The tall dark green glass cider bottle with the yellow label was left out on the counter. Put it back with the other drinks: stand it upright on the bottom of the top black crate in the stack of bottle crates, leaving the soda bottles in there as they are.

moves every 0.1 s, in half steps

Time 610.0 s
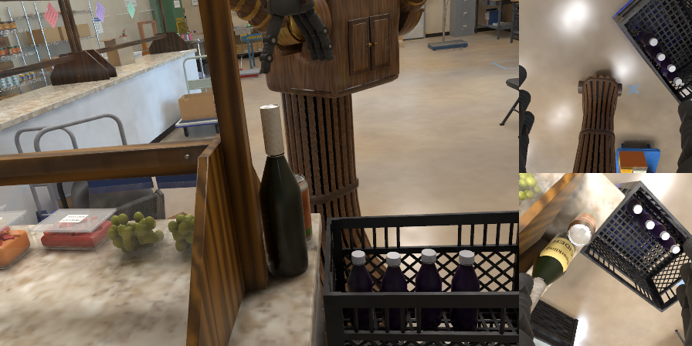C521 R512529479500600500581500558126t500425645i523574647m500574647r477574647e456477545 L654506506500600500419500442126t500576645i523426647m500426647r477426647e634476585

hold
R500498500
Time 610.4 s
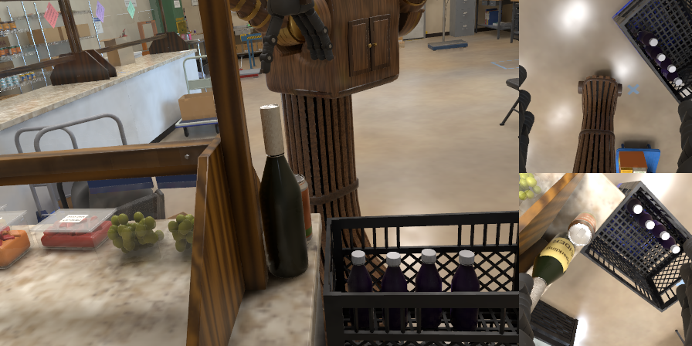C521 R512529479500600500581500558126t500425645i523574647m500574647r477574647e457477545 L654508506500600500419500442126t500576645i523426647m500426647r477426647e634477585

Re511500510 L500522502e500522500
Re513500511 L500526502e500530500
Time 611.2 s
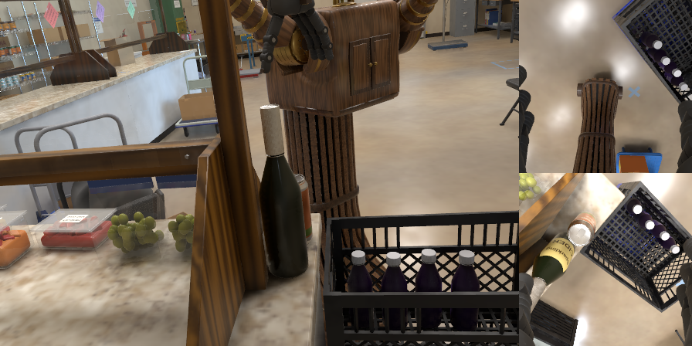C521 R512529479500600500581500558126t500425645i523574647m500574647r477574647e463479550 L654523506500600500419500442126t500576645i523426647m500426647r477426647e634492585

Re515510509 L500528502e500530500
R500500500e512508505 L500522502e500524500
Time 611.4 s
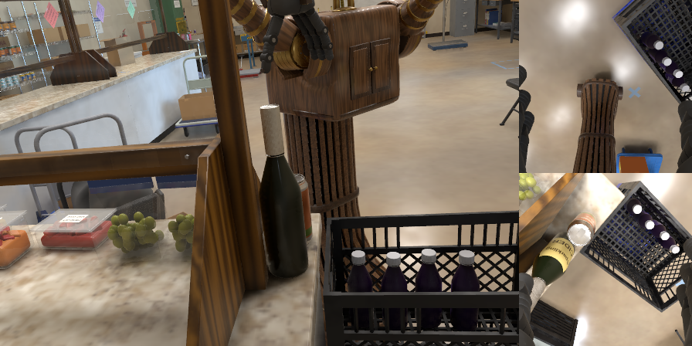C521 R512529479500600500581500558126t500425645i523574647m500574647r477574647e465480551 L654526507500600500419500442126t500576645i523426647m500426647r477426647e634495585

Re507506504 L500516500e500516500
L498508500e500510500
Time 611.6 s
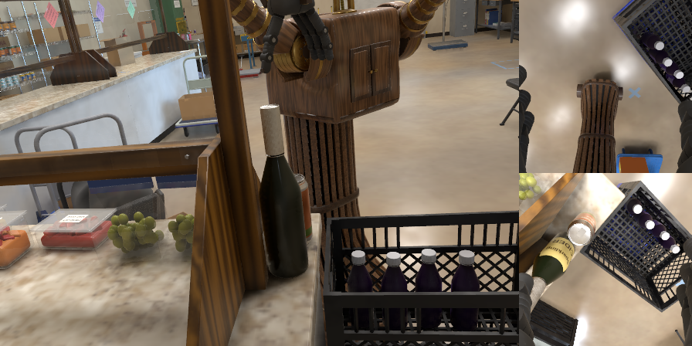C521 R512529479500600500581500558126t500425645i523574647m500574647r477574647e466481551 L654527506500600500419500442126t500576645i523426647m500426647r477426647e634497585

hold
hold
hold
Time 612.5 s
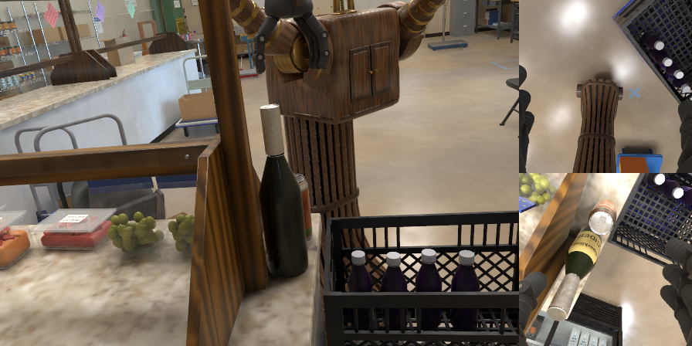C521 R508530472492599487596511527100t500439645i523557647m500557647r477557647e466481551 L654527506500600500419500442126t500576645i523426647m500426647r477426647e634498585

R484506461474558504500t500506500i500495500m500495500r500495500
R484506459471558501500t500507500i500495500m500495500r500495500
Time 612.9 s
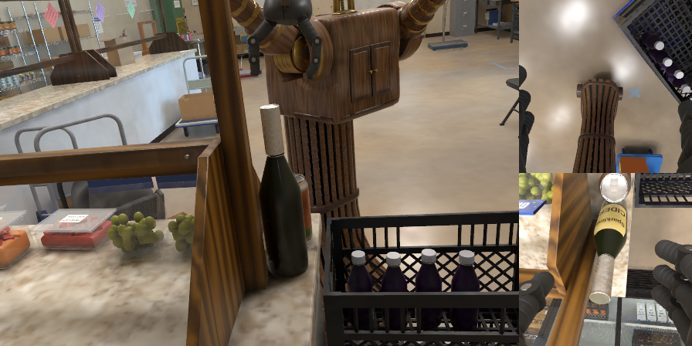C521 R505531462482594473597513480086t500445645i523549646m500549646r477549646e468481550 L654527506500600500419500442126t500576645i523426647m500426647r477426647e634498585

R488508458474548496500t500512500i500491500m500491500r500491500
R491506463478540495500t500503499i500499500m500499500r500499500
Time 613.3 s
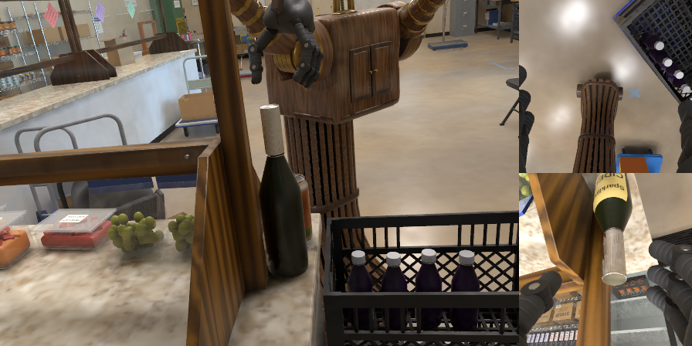C521 R502533453475590464586504449076t500451645i523545646m500545646r477545646e471480547 L654527506500600500419500442126t500576645i523426647m500426647r477426647e634498585

R497504480489518499500t500499500
R497502486493510498500
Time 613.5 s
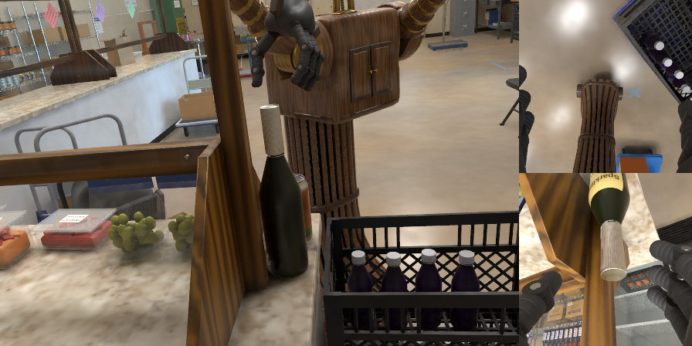C521 R502533451472589463582501442078t500451645i523546647m500546647r477546647e473480545 L654527506500600500419500442126t500576645i523426647m500426647r477426647e634498585

R498500492
Ri500501500m500501500r500501500
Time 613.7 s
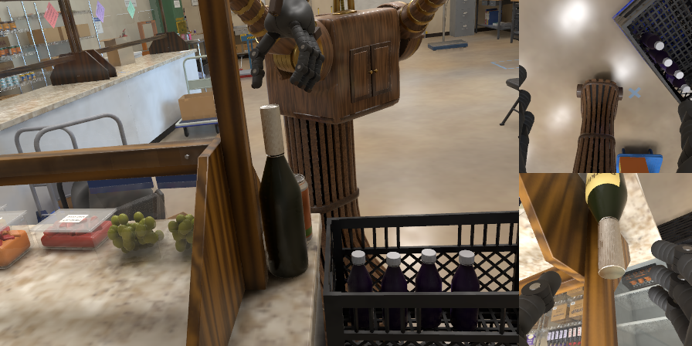C521 R502533450472588462581500441079t500451645i523547646m500547646r477547646e473480545 L654527506500600500419500442126t500576645i523426647m500426647r477426647e634498585

hold
hold
hold
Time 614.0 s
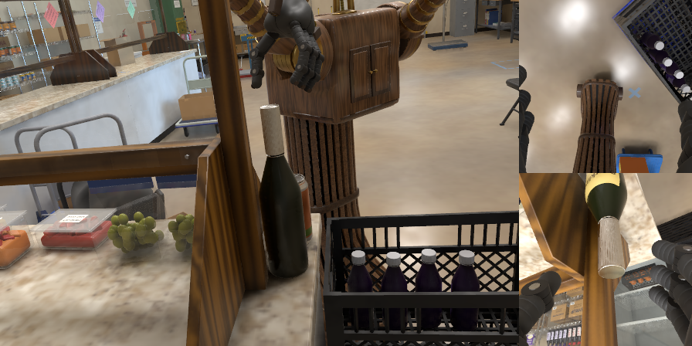C521 R502533450473588462581500441079t500451645i523547647m500547647r477547647e473480545 L654527506500600500419500442126t500576645i523426647m500426647r477426647e634498585

hold
R497514495t500509500i500491500m500491500r500491500
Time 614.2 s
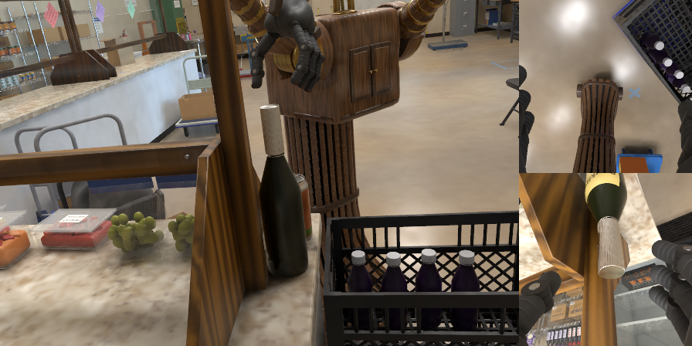C521 R502534450473588462581500441079t500451645i523547647m500547647r477547647e473480545 L654527506500600500419500442126t500576645i523426647m500426647r477426647e634498585

R490532486t500512500i500488500m500488500r500488500
R484554475i500489500m500489500r500489500
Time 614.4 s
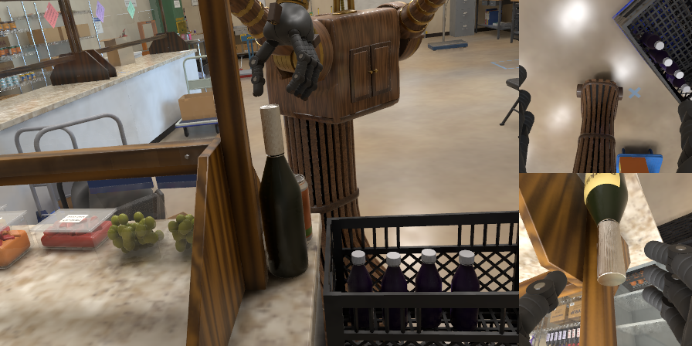C521 R501538448473588462581500441064t500458645i523539647m500539647r477539647e472482544 L654527507500600500419500442126t500576645i523426647m500426647r477426647e634498585

R480568468t500504500i500495500m500495500r500495500
R478568470t500504500i500497500m500497500r500497500
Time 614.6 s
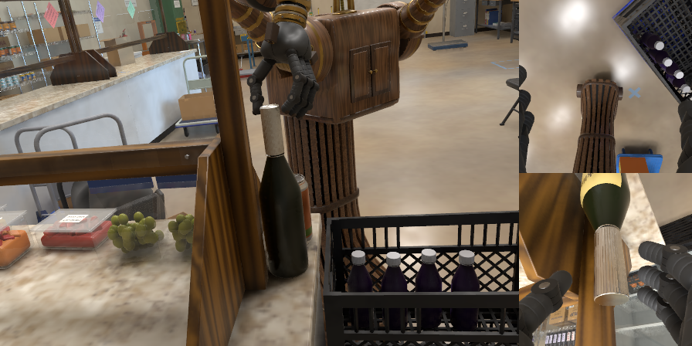C521 R498546444473588462581500441058t500460645i523537647m500537647r477537647e471486540 L654527506500600500419500442126t500576645i523426647m500426647r477426647e634498585

R482556476t500505499i500497500m500497500r500497500
R486542485t500503500i500499500m500499500r500499500
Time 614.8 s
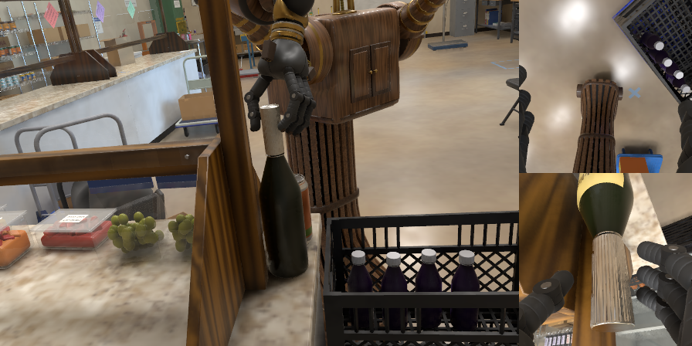C521 R496552441473588462581500441054t500463645i523535647m500535647r477535647e470490538 L654528506500600500419500442126t500576645i523426647m500426647r477426647e634498585

R491530490t500505499i500497500m500497500r500497500
R494520493t500500501i500501500m500501500r500501500
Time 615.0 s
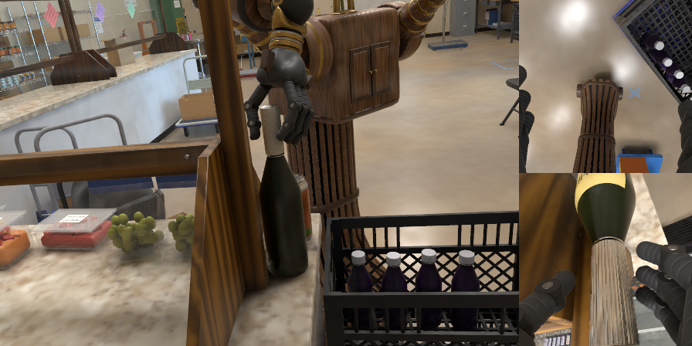C521 R496555440473588462581500441052t500465645i523534647m500534647r477534647e469492537 L654527507500600500419500442126t500576645i523426647m500426647r477426647e634498585

R497512495t500499500i500501500m500501500r500501500
Ri500501500m500501500r500501500
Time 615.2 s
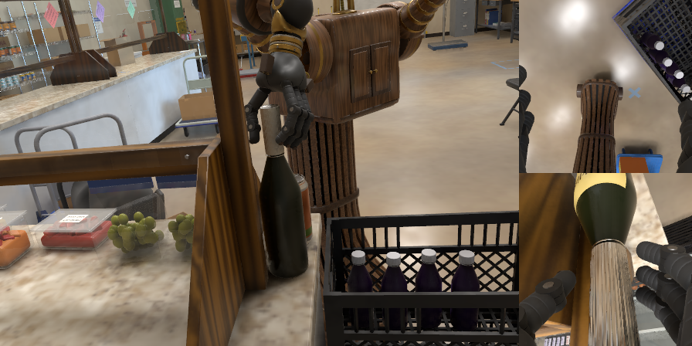C521 R495557440473588462581500441053t500464645i523535647m500535647r477535647e469492536 L654527506500600500419500442126t500576645i523426647m500426647r477426647e634498585

R500500500t500499500
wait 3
Rt500510500i500491500m500491500r500491500
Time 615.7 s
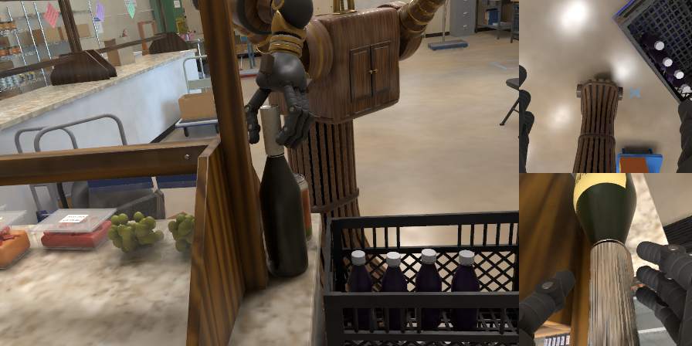C521 R495556440473588462581500441054t500463645i523535647m500535647r477535647e469492536 L654527507500600500419500442126t500576645i523426647m500426647r477426647e634498585

Rt500518501i500491502m500491502r500491502
Rt500527493i500483496m500483496r500483496
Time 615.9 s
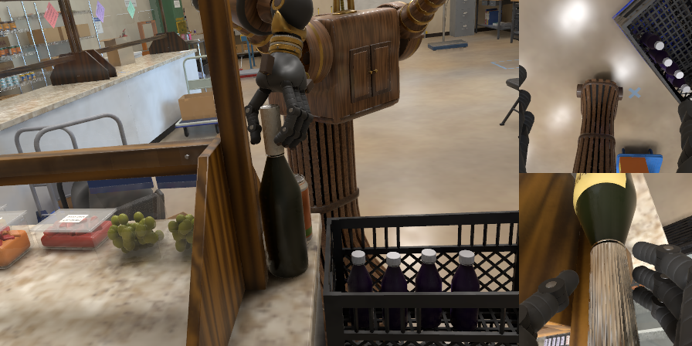C521 R495556440473588462581500441042t500470645i523530647m500530647r477530647e469492536 L654527506500600500419500442126t500576645i523426647m500426647r477426647e634498585

Rt500531487i500483496m500483496r500483496
Rt500530484i500483495m500483495r500483495
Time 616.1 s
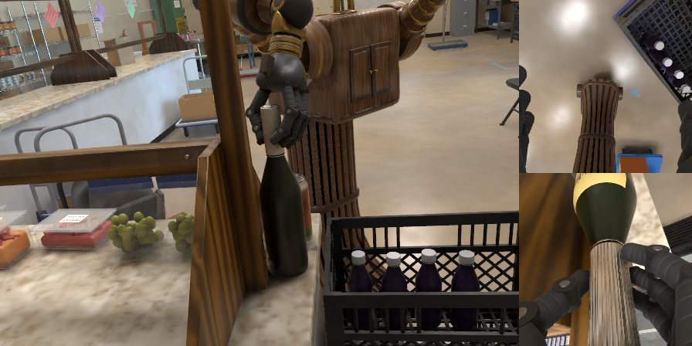C521 R495557440473588462581500441027t500481643i523521645m500526646r477520645e469493536 L654528506500600500419500442126t500576645i523426647m500426647r477426647e634498585

Rt500528482i500484494m500483495r500484494
Rt500528482m500483495r500485493
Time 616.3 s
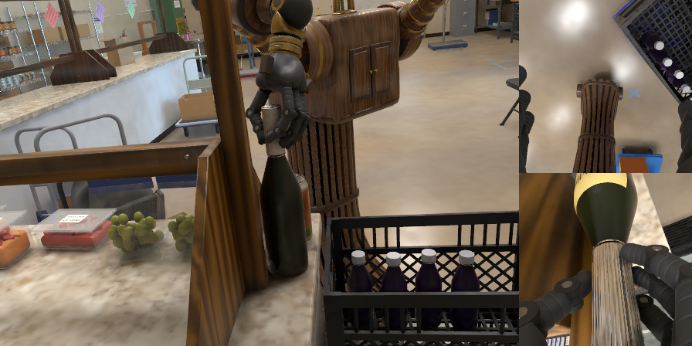C521 R495557440473588462581499441026t500483642i523522645m500527647r477511642e469493536 L654527506500600500419500442126t500576645i523426647m500426647r477426647e634498585

Rt500528482r500485492
Rt500527482r500485492
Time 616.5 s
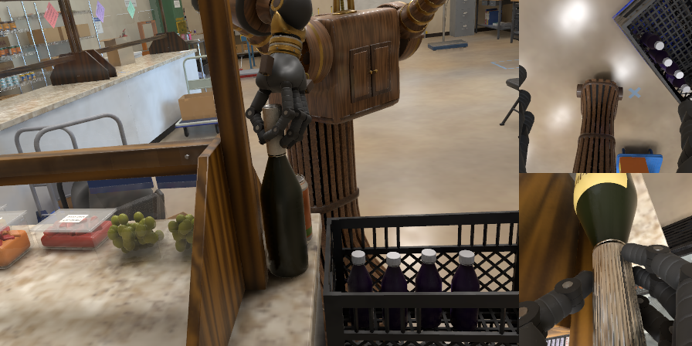C521 R495557440474589462581499441026t500484642i523522645m500528647r477507640e469493536 L654527506500600500419500442126t500576645i523426647m500426647r477426647e634498585

Rt500527482r500486492
Rr500486492
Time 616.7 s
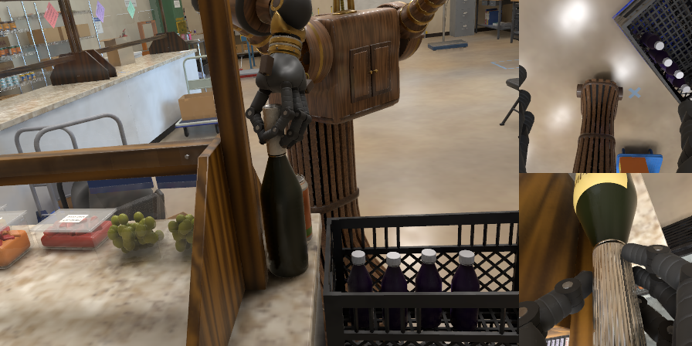C521 R495557440474589462581499441026t500484641i523522645m500528647r477506640e469493536 L654528506500600500419500442126t500576645i523426647m500426647r477426647e634498585

hold
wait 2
R499494502
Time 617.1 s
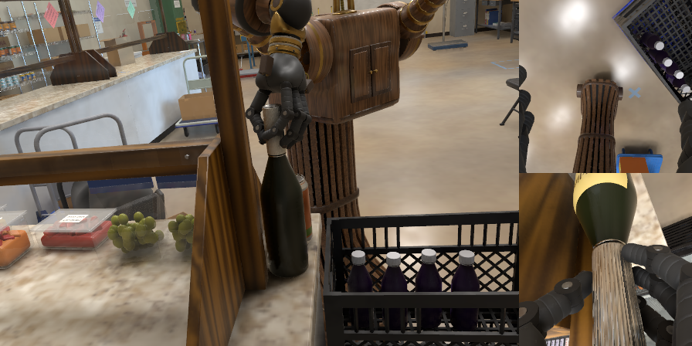C521 R495557440474589462581499441026t500484641i523522645m500527646r477505640e469493536 L654528506500600500419500442126t500576645i523426647m500426647r477426647e634498585

R499492504
hold
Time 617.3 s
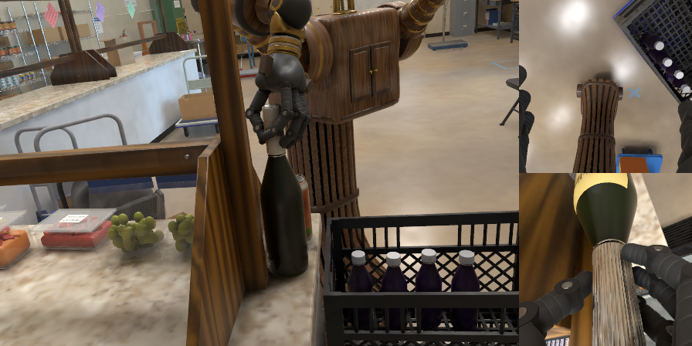C521 R495557440474589462581499441026t500484641i523522645m500527646r477505640e469493536 L654528506500600500419500442126t500576645i523426647m500426647r477426647e634498585

hold
hold
R499488504
